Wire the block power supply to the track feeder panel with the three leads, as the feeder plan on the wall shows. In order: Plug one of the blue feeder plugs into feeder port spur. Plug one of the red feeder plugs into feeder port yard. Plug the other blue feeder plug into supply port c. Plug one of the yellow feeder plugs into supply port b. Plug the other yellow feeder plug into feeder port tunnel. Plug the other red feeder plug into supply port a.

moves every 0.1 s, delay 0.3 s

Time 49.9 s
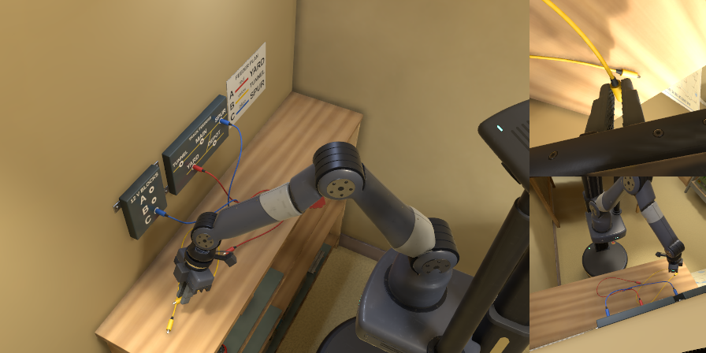C546 R446787426465592480550500413012e536686438

R498481517500519500500
R497479519500518500500
R497476522500518500500
R496473523500518500500
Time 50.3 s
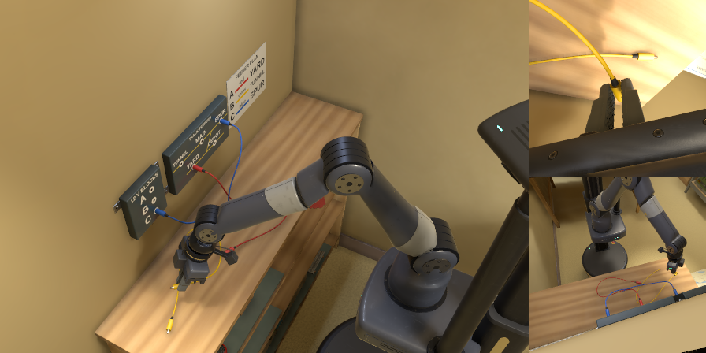C546 R445780432461592491523500403012e540683438

R496471526500519500500
R495469528501519500500
R494465531501518500500
R493462532500518500500
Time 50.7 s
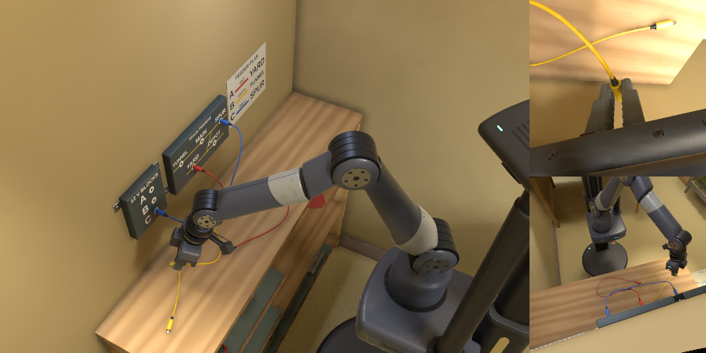C546 R443769442460592501495500400012e543680439

R493462533500518500500
R493466530500516500500
R494477522500513500500
R496488512500509500500
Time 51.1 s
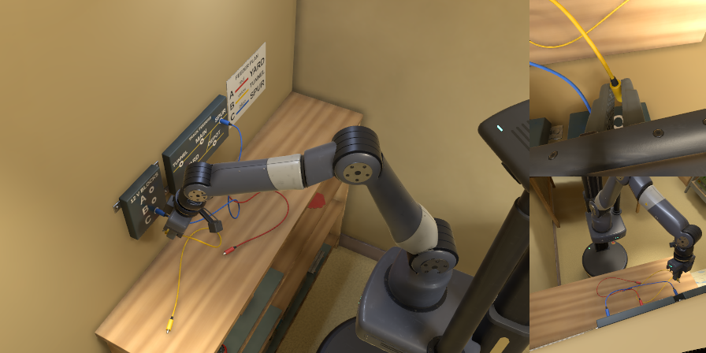C546 R441754455462592513467500405012e545679441

R499495505
R501497502500501500500
hold
hold
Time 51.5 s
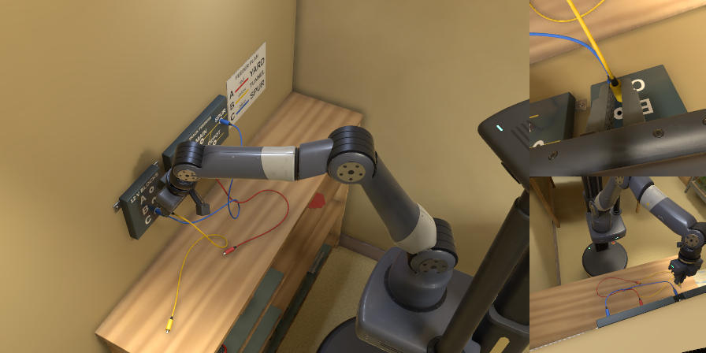C546 R438746463465592519452500412012e542681444

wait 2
R501499500
R501500499
hold
R501499500
hold
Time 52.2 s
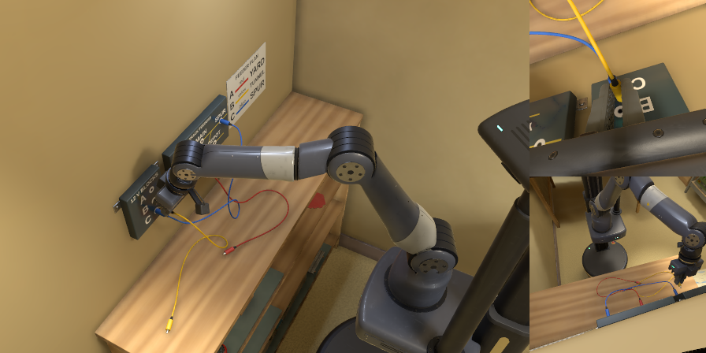C546 R438745464465592519451500413012e542681444

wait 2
R502499502
R502499504
R501498506
R500498507
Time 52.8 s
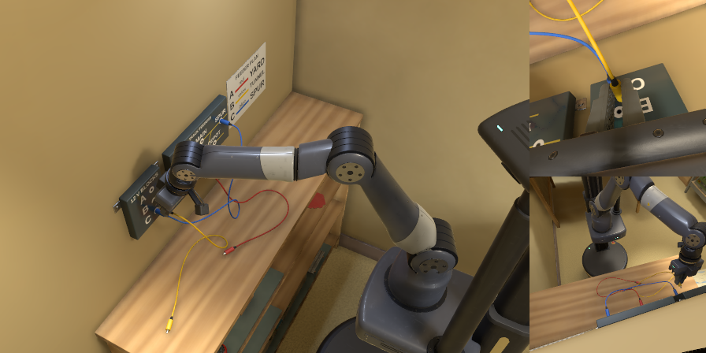C546 R438746463465592519451500413012e542681444

R500499506501500501500
R499499505
R498498505
R497499505
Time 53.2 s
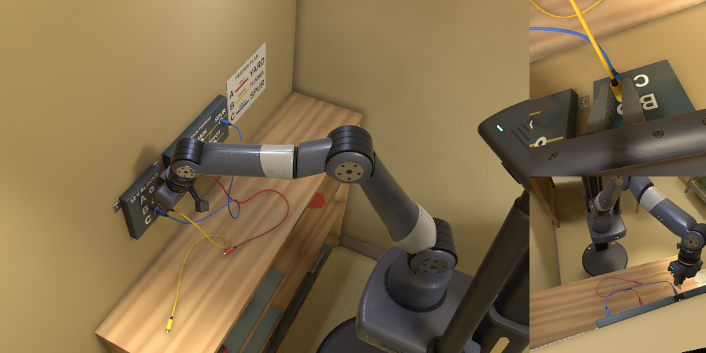C546 R438745466465592519451500413012e542682444

R497499503
R497499503
R496499503
R496499503
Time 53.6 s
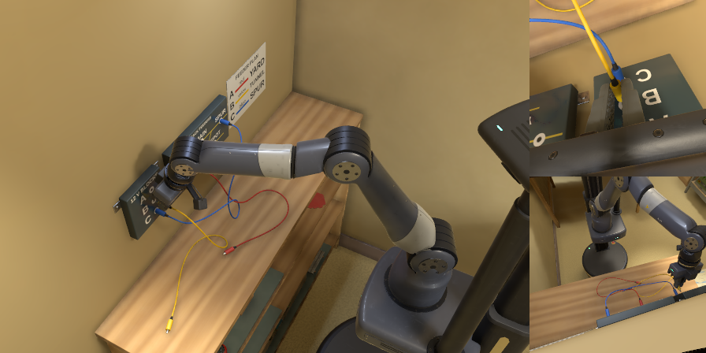C546 R436745468464591520451500413012e541682445

R496499503
R496499503
R495499504
R494499504
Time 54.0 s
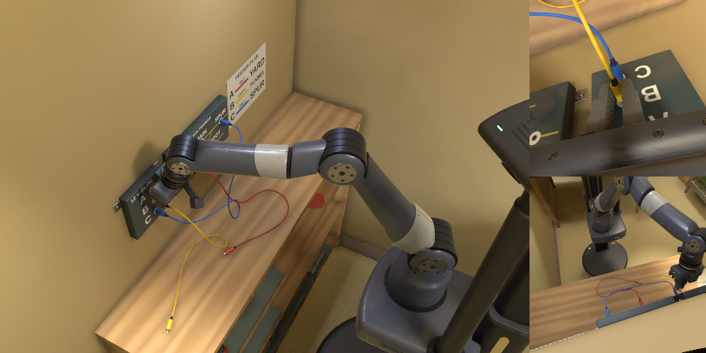C546 R435745469465591520451500413012e539684446

R492499505
R491499506
R493499505
hold
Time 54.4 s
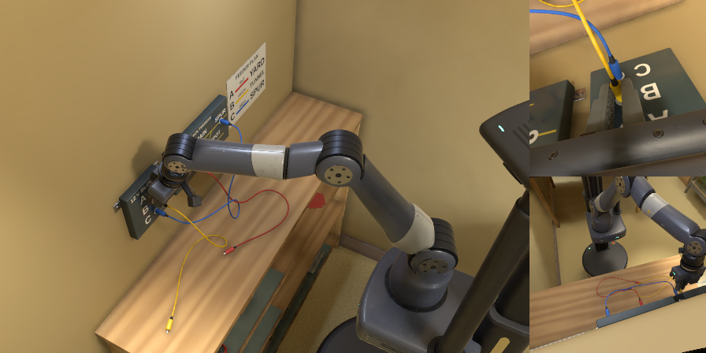C546 R434745469466592519451500413012e537686446

hold
R498499502
R502499500
R503499500
R503499500
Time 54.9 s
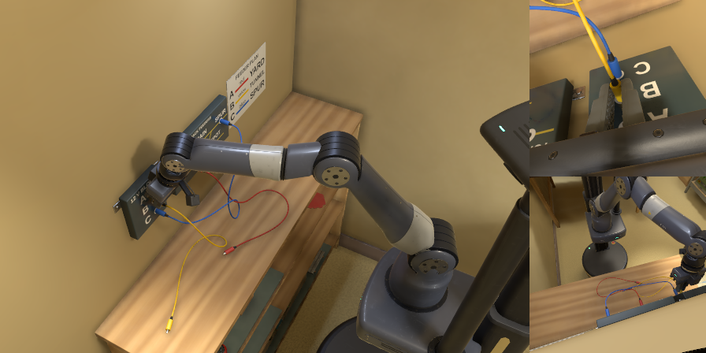C546 R433745470466592519451500413012e536687447

hold
hold
R502499500500500500516
hold
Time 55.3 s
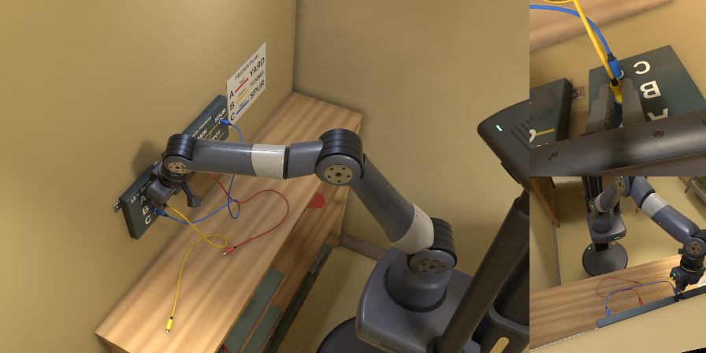C546 R433745470464591520451500413012e538685446

R501498500
R501498501
hold
hold
hold
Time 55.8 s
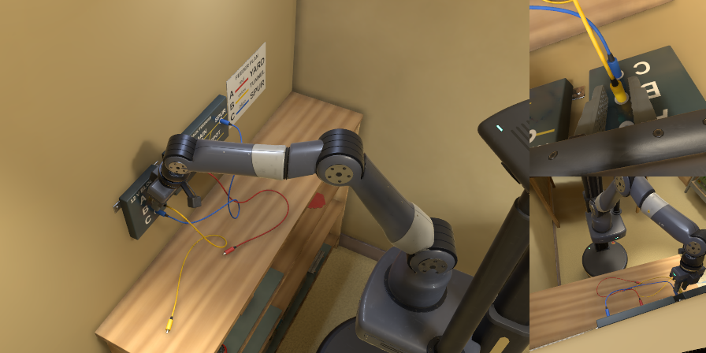C546 R433745469464591520451500413028e538685446

hold
R504493499
R508487497
R511488493500496500500
R514495489500492500500
R520501483500487500500
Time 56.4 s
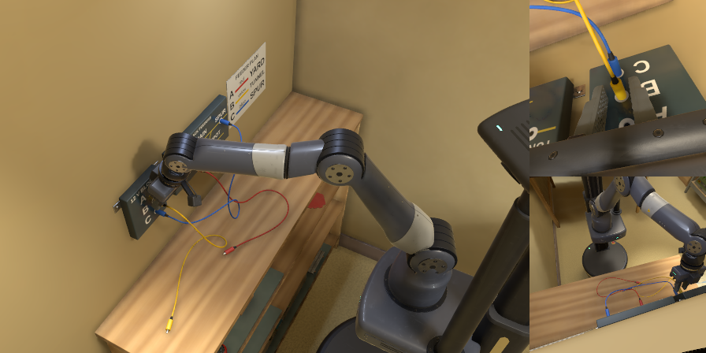C546 R434744469464591520451500413028e538685446

R524504477500483500500
R523508475500482500500
R520512475499481500500
R515515476499481500500
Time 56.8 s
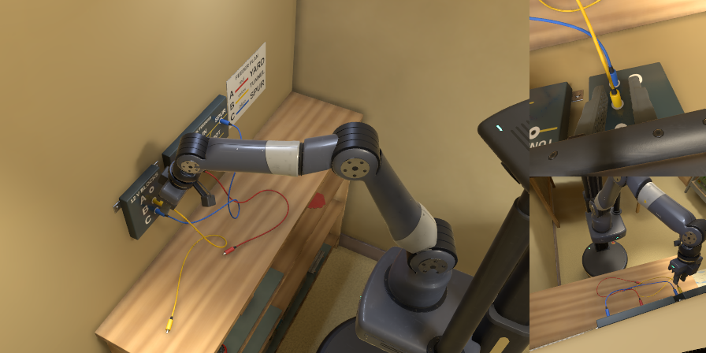C546 R440742463462591515465500406028e545679444

R511517477499482500500
R508519478500482500500
R505521479500481500500
R501522480499481500500
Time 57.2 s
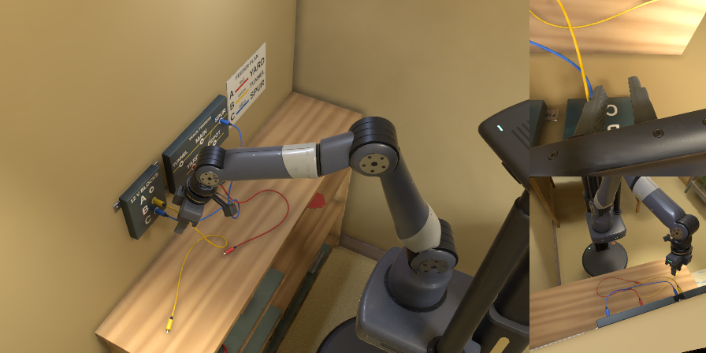C546 R447749452459591503493500400028e552674442

R498523482499482500500
R497524483500482500500
R496524483500481501500
R494524485499481501500
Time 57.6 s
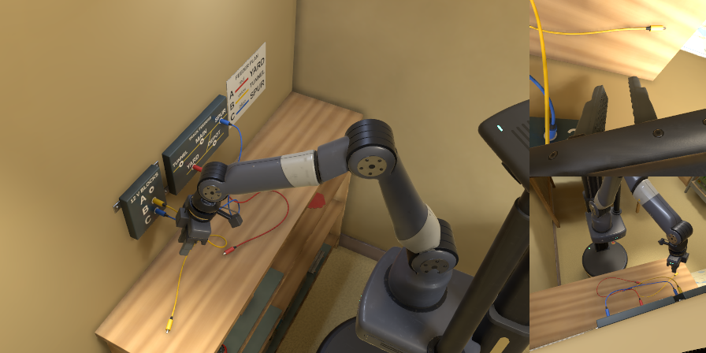C546 R448758442460591491522500402028e551675441

R492525486499481500500
R492524486500481500500
R492524486500482501500
R493524487500482501500
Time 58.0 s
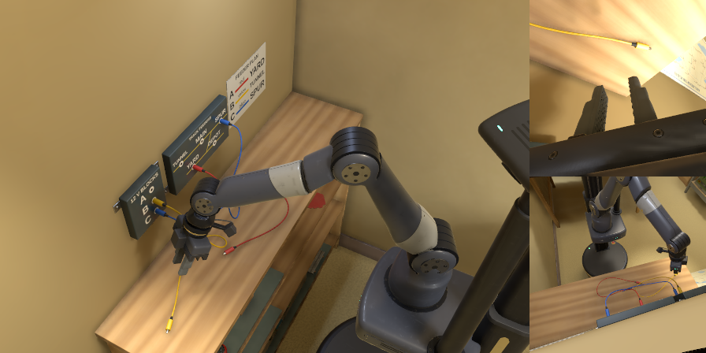C546 R445770435464591480549500413028e544680441

R494523488500481500500
R495523487499481500500
R496523487499482500500
R498523488500482501500
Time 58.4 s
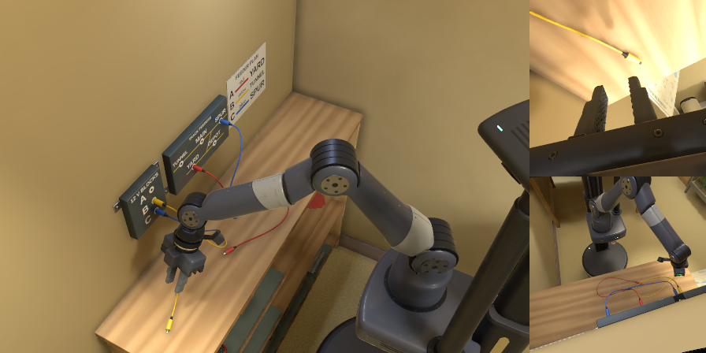C546 R441781429471591471571500430028e534688441

R500522488500483501500
R500519490500487500500
R500515492500491500500
R501508496
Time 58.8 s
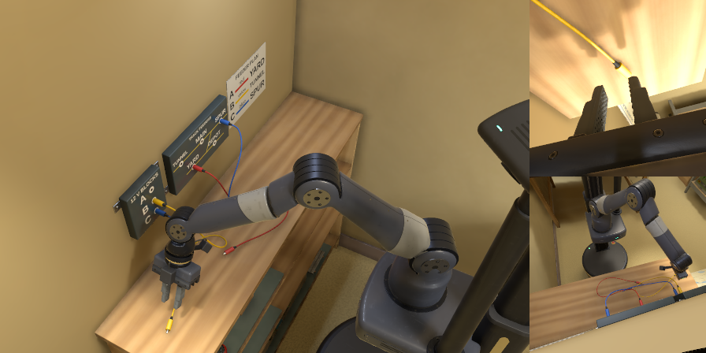C546 R439791423481591464588500453028e526698441

hold
hold
hold
R499506497
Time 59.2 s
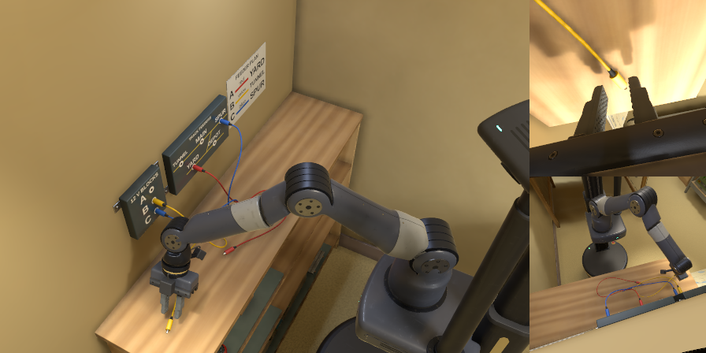C546 R439797420485591462593500463028e522703440

R498512494
R498513494
R499509496
R500508497
R500506497
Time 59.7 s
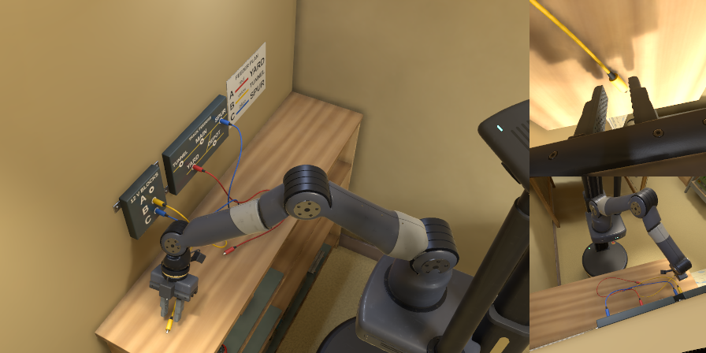C546 R438800419485591462593500463028e521705439

hold
hold
R501499501500500500472
hold
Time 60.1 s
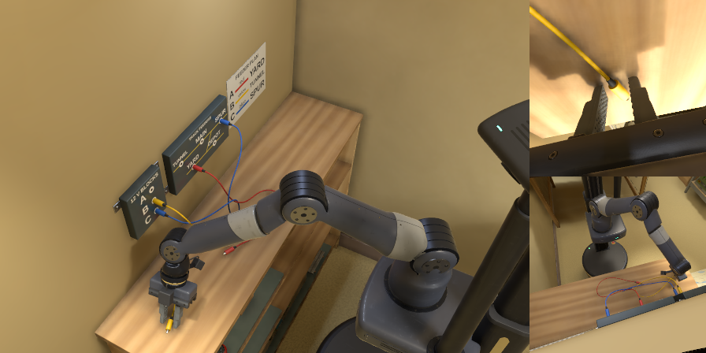C546 R437804417485591462593500462028e519708438

hold
hold
hold
hold
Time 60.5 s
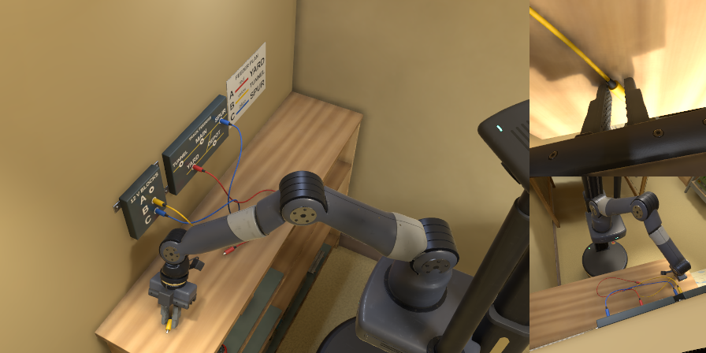C546 R437804417485591462593500462014e519708438

R503493502
R504485505500502500500
R508478510500507500500
R512474515500512500500
R517468520500516500500
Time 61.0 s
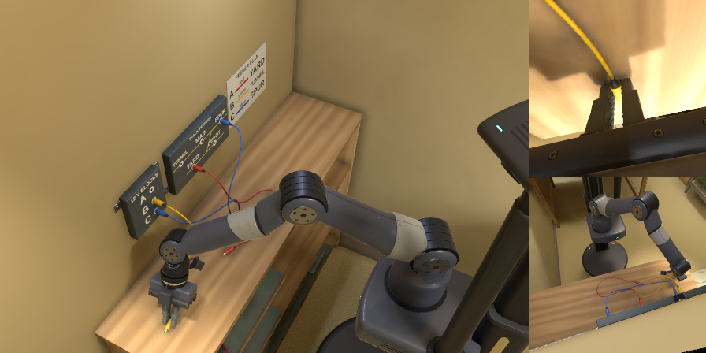C546 R437804417485591462593500462012e519707438

R520464522500518500500
R520464522500518500500
R519466522500517499500
R517468521500517499500
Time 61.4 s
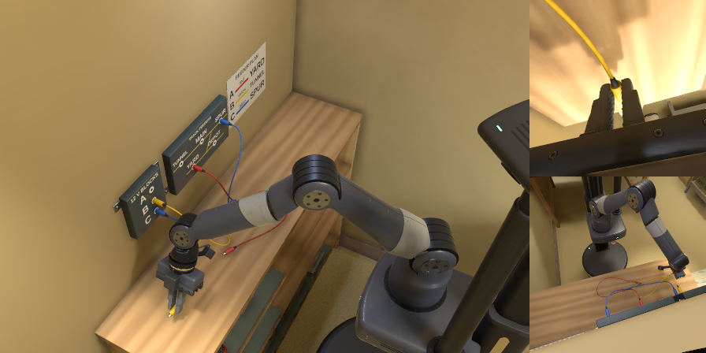C546 R442793423479591465585500447012e527696441

R516469520500518500500
R514472519501518500500
R513473519501518500500
R511475520500518500500
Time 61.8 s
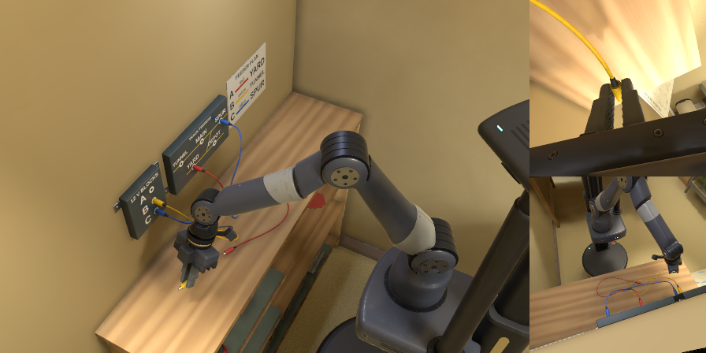C546 R450778433470591472568500426012e541682443

R510476521500518499500
R508479521500518499500
R506480523500518500500
R504481525500518500500
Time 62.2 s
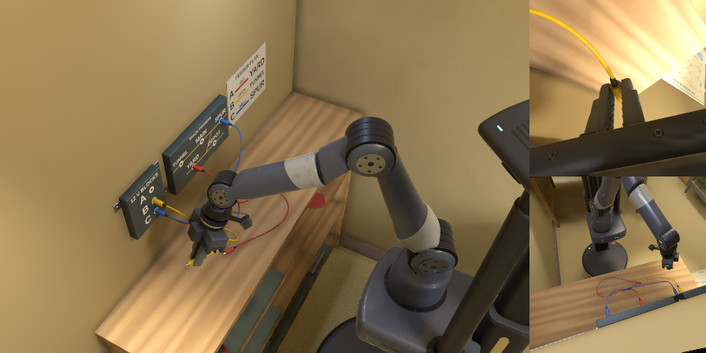C546 R456766441463591482545500410012e552674443

R503481526500518500500
R501483528500517500500
R499483531501517500500
R498483535501518500500
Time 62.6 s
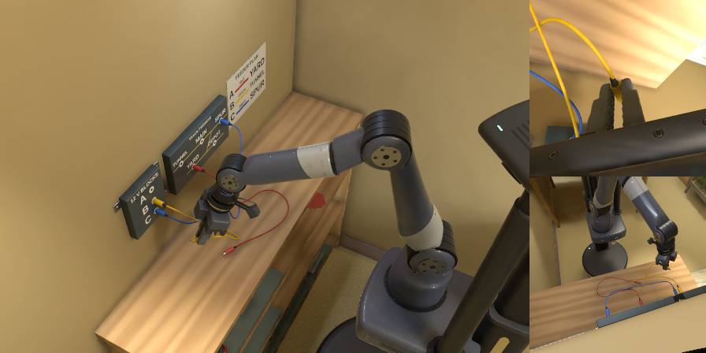C546 R459757451460591492518500402012e559671444

R497484537500518500500
R495485540500518500500
R494485542500518500500
R493485541501518500500
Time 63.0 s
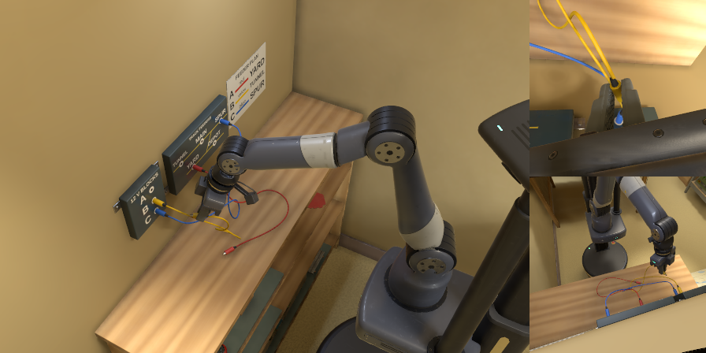C546 R458750464459591504491500400012e561670446

R493487539501517500500
R494492528500512500500
R496495517500508500500
R498497507501505500500
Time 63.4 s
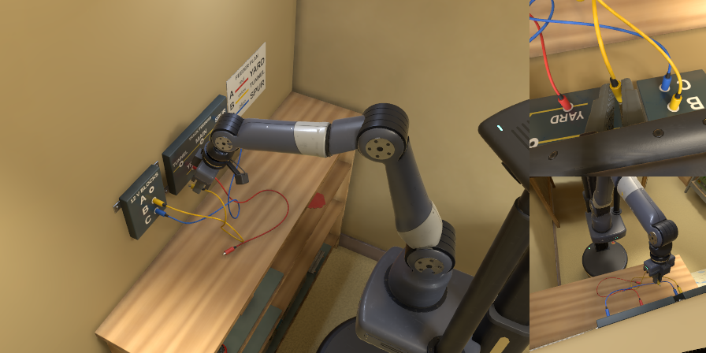C546 R456743482462591514464500407012e557672450

hold
hold
hold
hold
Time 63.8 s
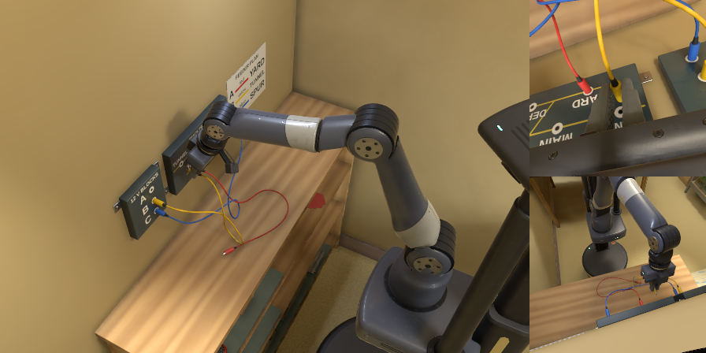C546 R454741491464591520451500413012e554675453

R501499502
R501499504
R500500506500500501500
R499500506
R498499505500499501500
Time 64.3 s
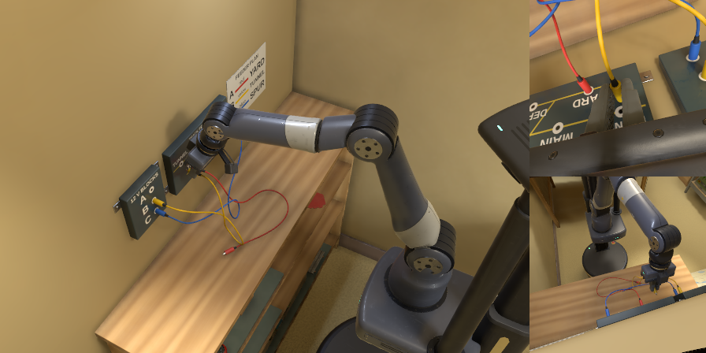C546 R454741491464591520451500413012e554675453

R498499505
R497499504500500501500
R496499503
R496499503
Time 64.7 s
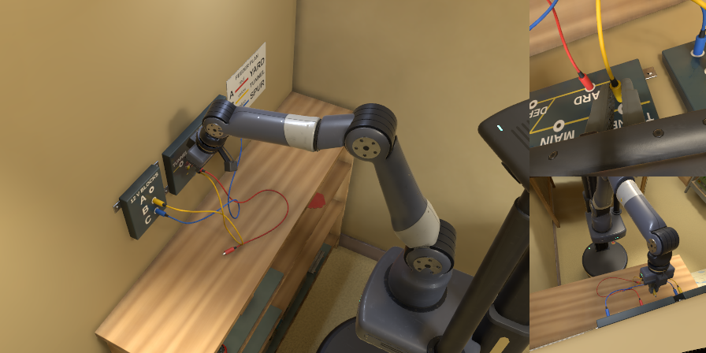C546 R453741493463591520452500412012e553675454

R497499503
R497499502
R496499502
R496499503
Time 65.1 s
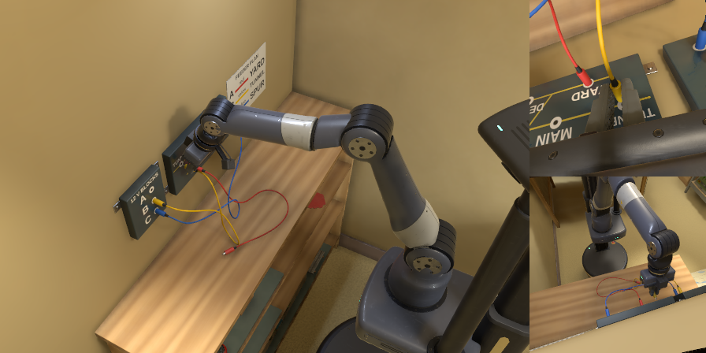C546 R451741495463591520452500412012e551676455

R495500503
R494500503
R493500504
R491500505
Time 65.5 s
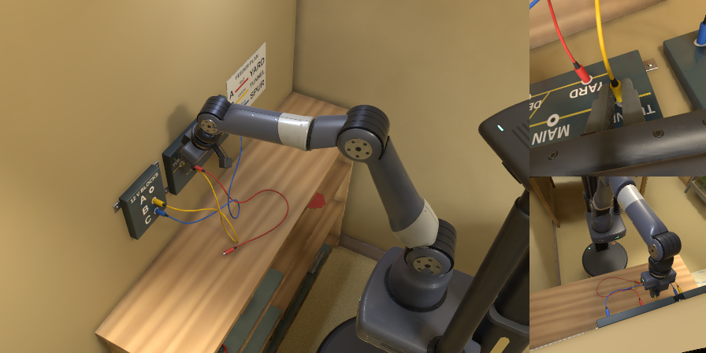C546 R450741496463591520452500413012e550678456

R490500505
hold
R493500504
hold
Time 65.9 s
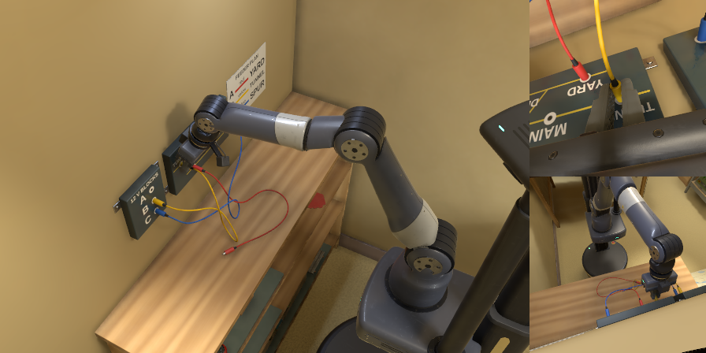C546 R448741497464591520452500412012e548679456

hold
R498500501
R503500499
R504500498
hold
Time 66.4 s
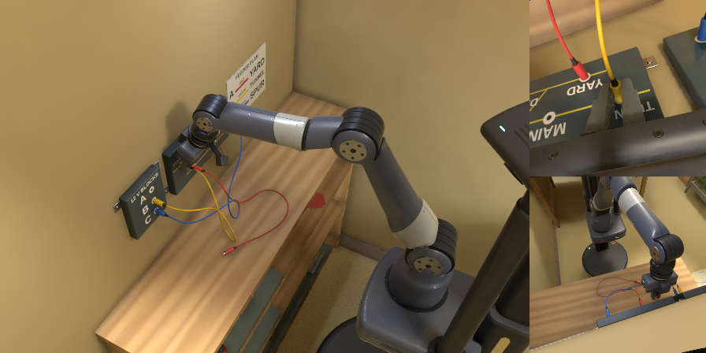C546 R448741497464591520452500412012e547680457

hold
R502499499500500499516
R501499499
hold
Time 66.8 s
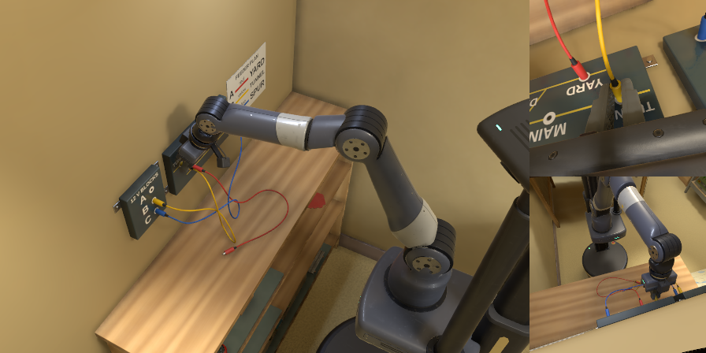C546 R448741497462590521452500412012e549678456

hold
hold
hold
hold
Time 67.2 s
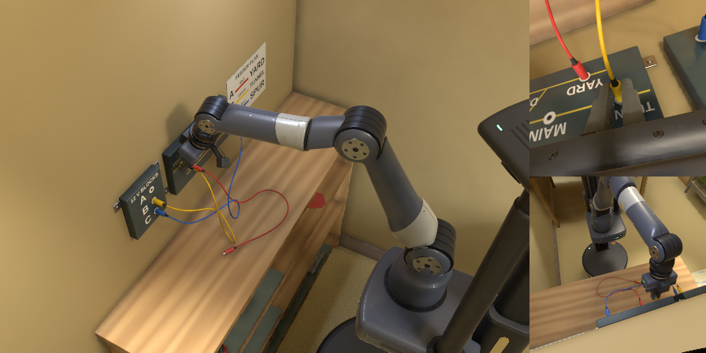C546 R448741497463590521451500413012e549678456

hold
R505493499500500500503
R509488497
R518494491
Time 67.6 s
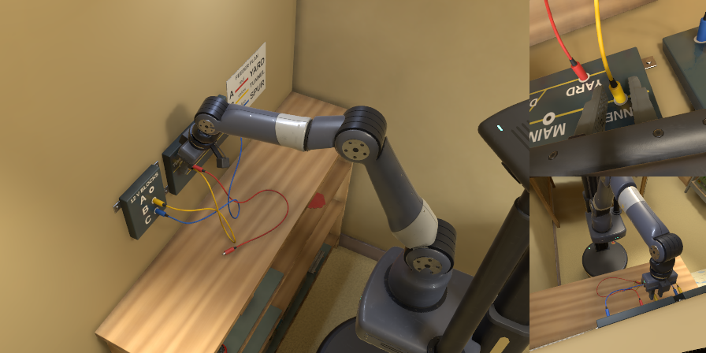C546 R448741496463591521452500412028e549678456

R526505486500499500500
R534513480500496500500
R539520476499492500500
R539527473499489500500
